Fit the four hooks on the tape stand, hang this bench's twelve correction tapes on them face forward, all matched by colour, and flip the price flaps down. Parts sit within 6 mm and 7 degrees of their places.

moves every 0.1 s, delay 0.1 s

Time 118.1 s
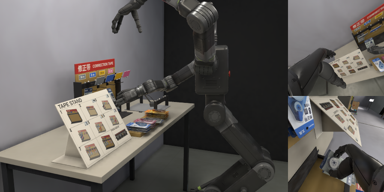C511 R456597687415539535459495409049t516513624i524578625m507577625r490543556l478542551e543581761 L482494613500600500596500474096t515512623i521394624m504394625r487393622l472396602e559482563

R460507502507501519500
R466509508506501515500
R476508509504500511500
R486506507503500507500
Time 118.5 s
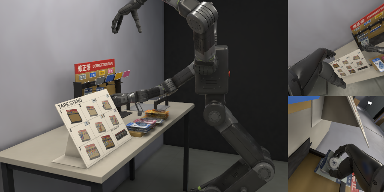C511 R442599688410518539459493409049t516513624i524578625m507577625r490543556l478542551e543585753 L482494613500600500596500474096t515512623i521394624m504394625r487393622l472396602e559482563

R493504505
hold
R500499502500500501500
hold
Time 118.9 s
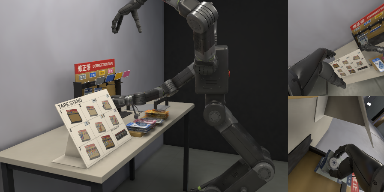C511 R440600689409514539459493409049t516513624i524578625m507577625r490543556l478542551e544586752 L482494613500600500596500474096t515512623i521394624m504394625r487393622l472396602e559482563

hold
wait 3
R494500503502500500500
R488502506503500501500
R487502507503500502500
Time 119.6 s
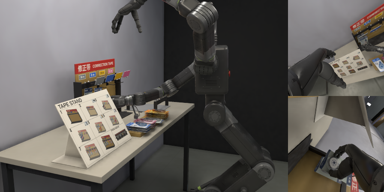C511 R438601690409513540459495409049t516513624i524578625m507577625r490543556l478542551e543585751 L482494613500600500596500474096t515512623i521394624m504394625r487393622l472396602e559482563

R489503506502500503500
R488502506502500504500e497499494
R486503507502500506500e497499491
R482501509502500507500e497499488
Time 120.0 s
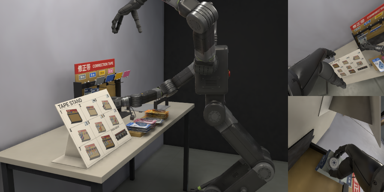C511 R433602692409507540459496409049t516513624i524578625m507577625r490543556l478542551e542585748 L482494613500600500596500474096t515512623i521394624m504394625r487393622l472396602e559482563

R481502510503500507500
R483502509503500507500
R486500507503500506500e492492489
R491499505e492491494
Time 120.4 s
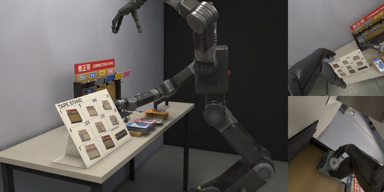C511 R425603696409497540460496409049t516513624i524578625m507577625r490543556l478542551e540583743 L482494613500600500596500474096t515512623i521394624m504394625r487393622l472396602e559482563

R495498503501500502500e493492497
R499499502e496496498
hold
hold
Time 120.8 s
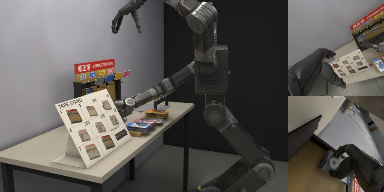C511 R423603697409494540460496409049t516513624i524578625m507577625r490543556l478542551e538581743 L482494613500600500596500474096t515512623i521394624m504394625r487393622l472396602e559482563

hold
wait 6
R501500501t502520497i499490499m499489498e498497500
Rt501507500i500497500m500496500e498497500
R501499501t500499500i500501500m500501500
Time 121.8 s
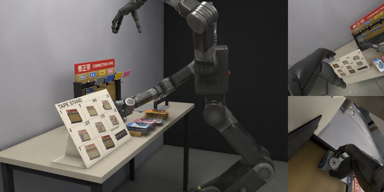C511 R423603697409494540460496408050t516513625i524578625m506577626r490543556l478542551e538580743 L482494613500600500596500474096t515512623i521394624m504394625r487393622l472396602e559482563

Rt499499500i500501500
Rt499499500i500502500m500502500
Rt499498500i500502500m500502500
Rt500495500i500506500m500507500r500499501l500499501
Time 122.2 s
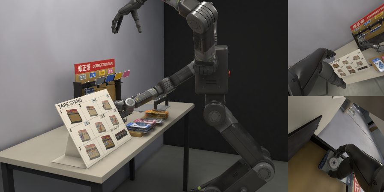C511 R423603697409494540460496409055t516510625i524580626m507580626r490543556l478542551e538581743 L482494613500600500596500474096t515512623i521394624m504394625r487393622l472396602e559482563

Rt500495500i499506500r500499502l500500503
Rt500498500r500498506l500499504
Rr500499504l501497504
R502499500t499499500i500502500m500502500r501497504l501498505
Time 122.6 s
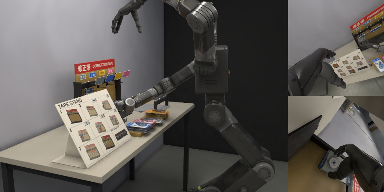C511 R423603697409494540460496409064t516507625i524586626m507586626r490541560l478540555e538581743 L482494613500600500596500474096t515512623i521394624m504394625r487393622l472396602e559482563

R507497499498501496500r500499505
R513494496497501491500
R519489493495500486500l501500502
R523484491494499483500
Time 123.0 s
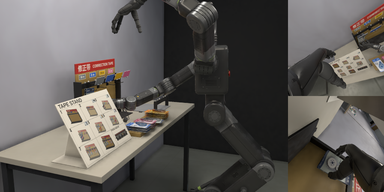C511 R427602695409506541459497409067t515505625i524587626m507587626r490540565l479539559e539581747 L482494613500600501596500474096t515512623i521394624m504394625r487393622l472396602e559482563

R525481490493499481500r500500501
R526481491493499480500
R530484494493500480500
R534488500493500480500
